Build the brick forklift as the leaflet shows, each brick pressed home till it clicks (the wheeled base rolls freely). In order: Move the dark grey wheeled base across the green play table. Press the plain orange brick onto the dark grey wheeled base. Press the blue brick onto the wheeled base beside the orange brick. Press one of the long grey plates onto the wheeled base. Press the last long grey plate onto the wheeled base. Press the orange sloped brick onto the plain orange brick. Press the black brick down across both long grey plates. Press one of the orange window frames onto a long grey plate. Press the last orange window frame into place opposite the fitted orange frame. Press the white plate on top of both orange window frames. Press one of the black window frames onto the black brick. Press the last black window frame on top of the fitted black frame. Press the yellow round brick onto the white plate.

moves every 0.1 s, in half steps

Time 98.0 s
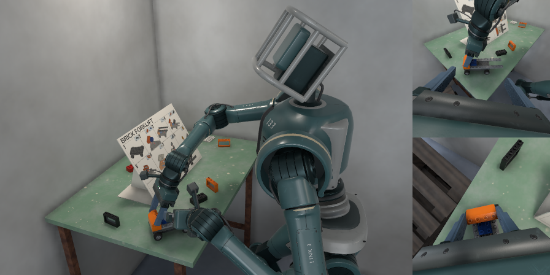C526 R450691486461591486464499593063e506628558 L479663454470549581595520524110e554672379

R505528503501500496500
R504524501496500495500
hold
R502522501501500496500
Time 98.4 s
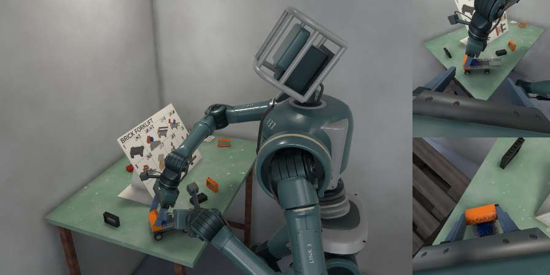C526 R450692486462591485464500593063e506628558 L479664454470549581595520524110e554673379

hold
hold
R502516501501500498500
R502510499
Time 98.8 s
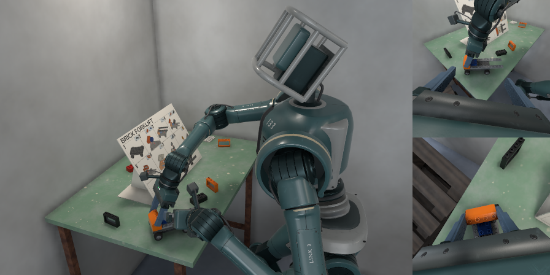C526 R450692486462591485464500593063e506628558 L479664454470549582595520524110e554673379

R500506500500500500500
R500502500
R500500500
R498500501500500500510
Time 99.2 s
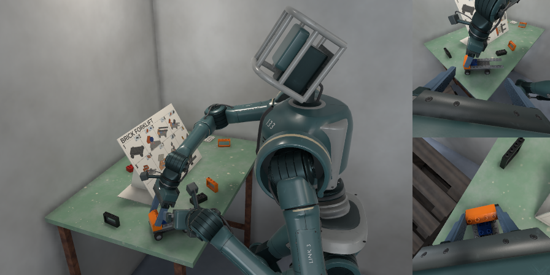C526 R450692486462591485464500593063e506628559 L478664454470549581595520524110e554673379

R498500501500500500509
hold
hold
hold
hold
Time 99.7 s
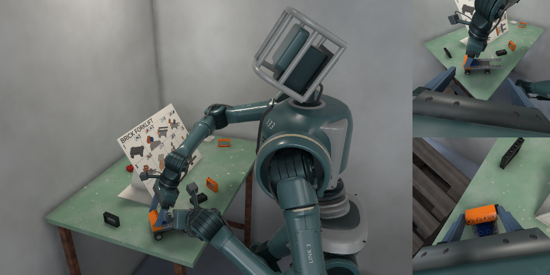C526 R450692486462591485464500593072e506628559 L478663454470549581595520524110e554673379

R500476500
R502452501500502500500
R510432512500510500500
R520428525500522500500
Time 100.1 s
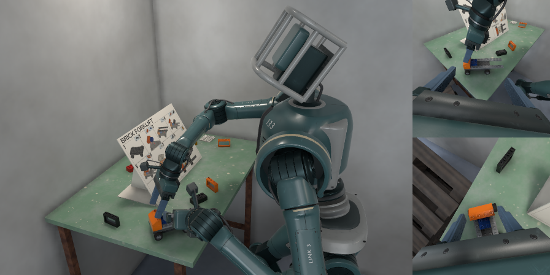C526 R451682487461591487468500595072e506624560 L478664454470549582595520524110e554673379

R528444538500530500500
R534470544500536500510e509478533
R534490546500538500500e511488530
R534498546500538500500e509492524
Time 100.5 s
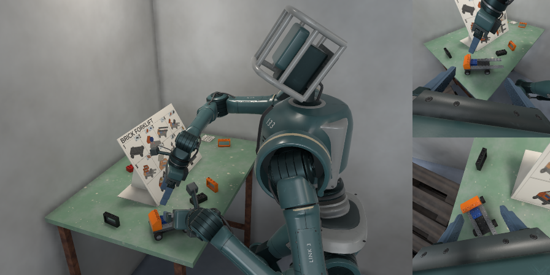C526 R458675496458591497494500600082e508619567 L478663454470549582595520524110e554672379

R536504546500538500500
R536506546500538500500
R534504546500538500500
R536506546500538500500
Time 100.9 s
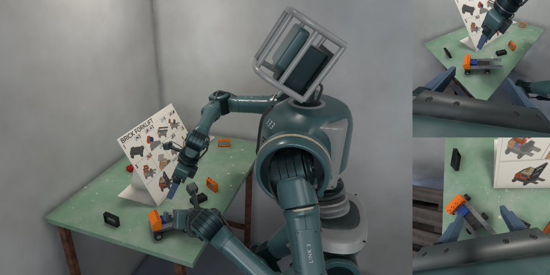C526 R466676506459591508521501598082e510619572 L479664454470549582595520524110e554673379

R536506546502538499500
R537506548502538499500
R536504546500538500500
R538504545500538500500
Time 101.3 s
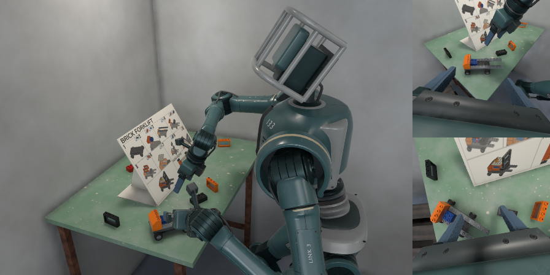C526 R474677516462591520547501588082e513621576 L478664454470549582595520524110e554673379

R538506545500538500500
R539510547500540500500
R538518545502538499500
R536528544502536499500
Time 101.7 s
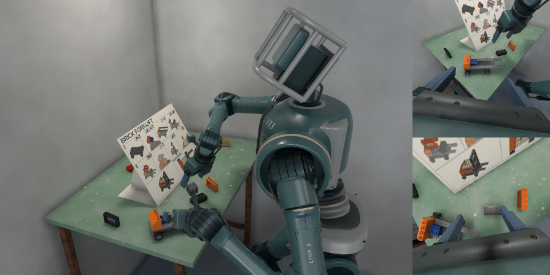C526 R482680525469590530569500572082e516624581 L478664454470549582595520524110e554673379

R531546537500532500500
R523560529500524500500e513526509
R515562515499514498500e509526502
R506552505
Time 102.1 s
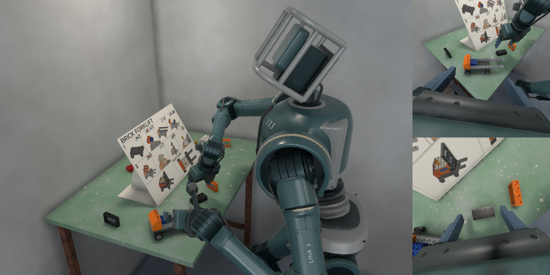C526 R486691530474590534580500560082e519629583 L478663454470549581595520524110e554672379

R501538502
R500526500
R500512500
hold
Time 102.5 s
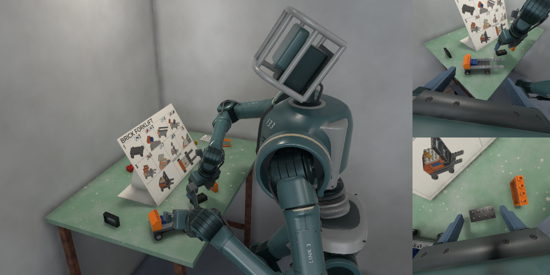C526 R487696530474590534580500561082e520633583 L478664454470549581595520524110e554672379

hold
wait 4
R498514501502500499500
R498526499
R499530498
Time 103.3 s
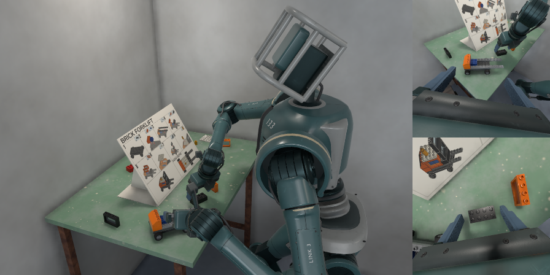C526 R486699530475590535580499561082e519634582 L478664454470549581595520524110e554672379

R500524500499498498490
R500520500
R500514500500500500500
hold
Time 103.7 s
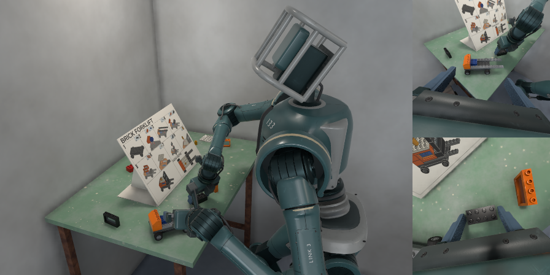C526 R486703530475591534579499561072e520636581 L478664454470549581595520524110e554672379

R500502500
hold
R500500500500500500460
R500500500500500500460
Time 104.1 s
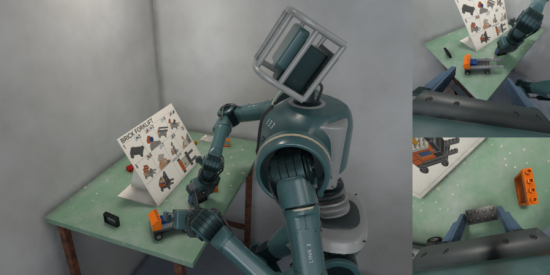C526 R486703530475590534579499561065e520636581 L478664454470549581595520524110e554672379

R500500500500500500460
R500500500500500500490
R500500500500500500490
R500500500500500500490
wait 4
R500474500
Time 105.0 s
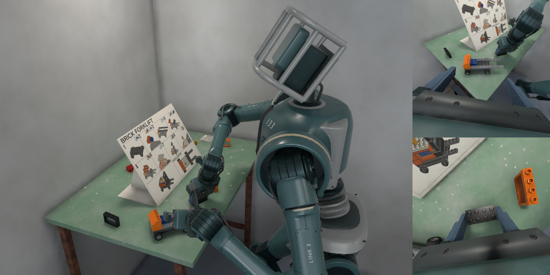C526 R487703530475590534579499561063e520636581 L478664454470549581595520524110e554672379

R499448498500498500500
R495428489500488500500
R489424478500478500500
R487440468500468500500e484458494
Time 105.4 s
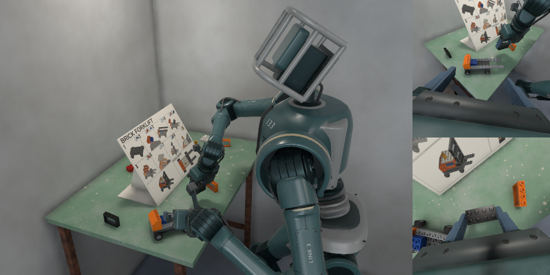C526 R485688527471591531572499569063e518630582 L478664454470549582595520524110e554672379

R486464465500462500500
R483484463500460500500
R483494461500460500500
R485500461501460502500
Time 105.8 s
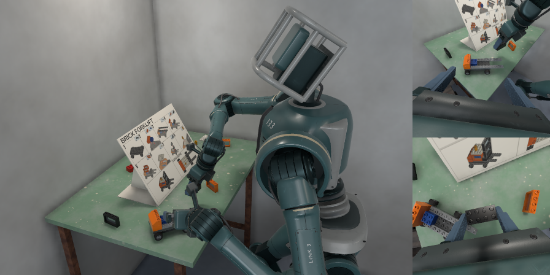C526 R481685519464591522549499587063e516625580 L478664454470549581595520524110e554672379

R485500461501460502500
R485500461500460500500
R485498461498460501500
R485498461498462501500
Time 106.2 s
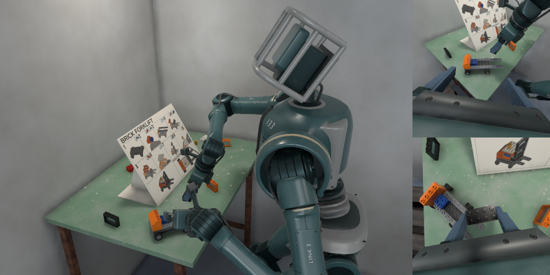C526 R478685511458590510522499597063e514624578 L478664454470549581595520524110e554672379

R485500461500462500500
R486500460500460500500
R486498460500460500500e494490493
R487498462498460501500e493484492
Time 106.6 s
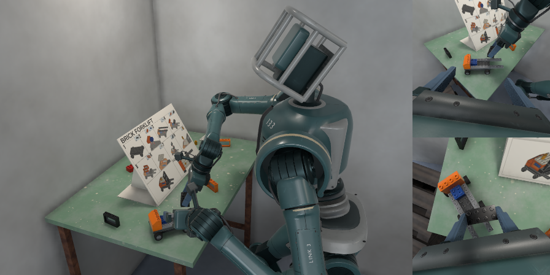C526 R475685503457590498494499600063e513622576 L478664454470549581595520524110e554672379

R487500462498462501500e493488492
R488504466500464500500
R491508469500470500500
R493520477501476502500
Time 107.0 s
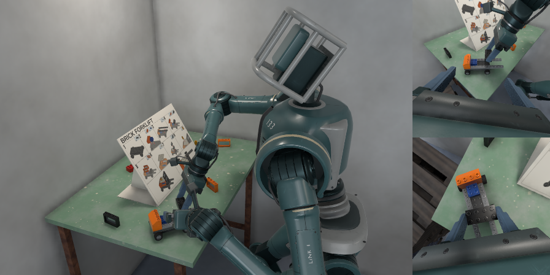C526 R473686496459590488470500595063e511621574 L478664454470549582595520524110e554673379

R496530485500484500500
R497526490500492500500
R499520496498496501500
hold
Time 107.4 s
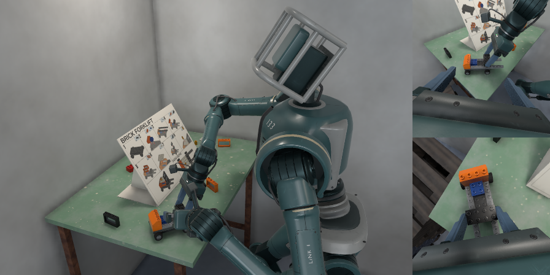C526 R472691494460590485464500593063e511624573 L478664454470549581595520524110e554673379

R499504502500500500500
hold
hold
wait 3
R500502500
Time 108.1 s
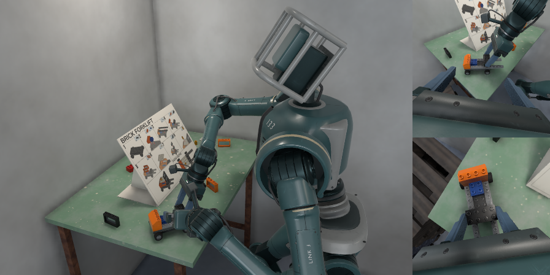C526 R472691494460590485464500593063e511624573 L478664454470549581595520524110e554673379

R501504502
R502506501
R502506499
R500506500
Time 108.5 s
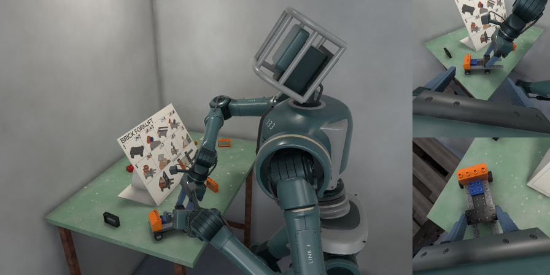C526 R472692494460590485464500593063e511625573 L478664454470549581595520524110e554673379

hold
R501504502
hold
R500504500
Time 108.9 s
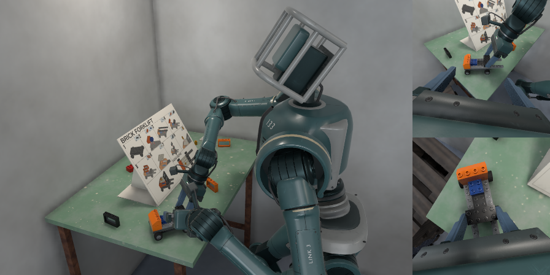C526 R472693494460590485464500593063e512625573 L479664454470549582595520524110e554673379

R499504498
hold
R500506500
R502510499
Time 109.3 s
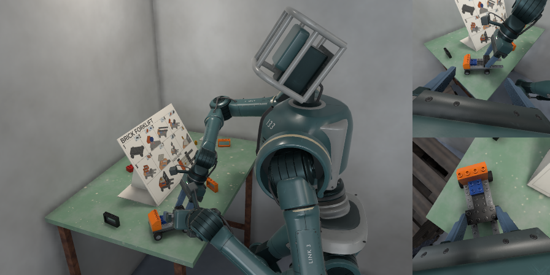C526 R472693494459590485464500593063e511625573 L479664454470549581595520524110e554673379

R502516501501500498500
R504522501501500496500
R502524501503500495500
R504522501
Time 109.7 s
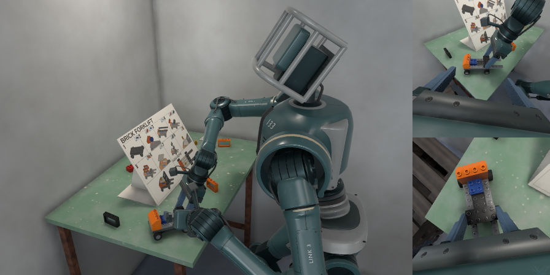C526 R472694494460590485464499593063e511626573 L479663454470549581595520524110e554673379

R504522501503500497500
R504522501501500496500
R504522501498500494500
hold
